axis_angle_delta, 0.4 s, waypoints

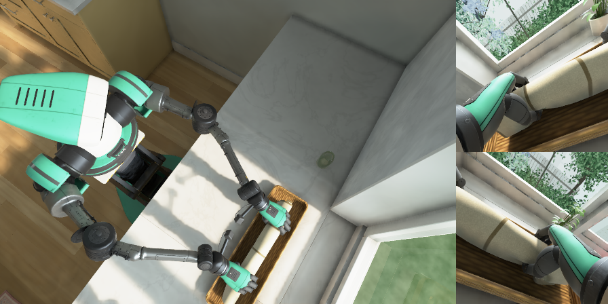R 780 -103 956, 24 10 -97, 97 -4 24, 43, tips 15 16 124, 21 73 125, 4 74 125, -12 75 122, -28 74 110. L 784 99 960, 26 -10 -96, -97 -2 -25, 40, tips 15 -18 124, 22 -73 125, 4 -72 126, -13 -67 122, -27 -68 109. Base. Camera 715 -87 2082, -21 29 -93, 83 55 -2

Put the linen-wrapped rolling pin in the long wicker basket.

right position: -1.1 -0.1 -1.2; rotation: 0.07 1.00 0.00 2.6; gripper: 2.7; thumb: 0.2 2.7 -0.6; index: -0.1 -1.5 -0.3; middle: 0.0 -0.8 -0.2; ring: 0.0 -0.4 0.0; little: 0.0 -0.1 0.0
left position: -1.0 0.1 -1.3; rotation: 0.12 0.99 -0.04 3.0; gripper: 2.4; thumb: 0.1 -1.7 -0.3; index: -0.1 1.0 -0.2; middle: 0.0 0.6 -0.2; ring: 0.0 0.0 0.0; little: 0.0 0.0 0.0
base: 0.0 0.0 0.0
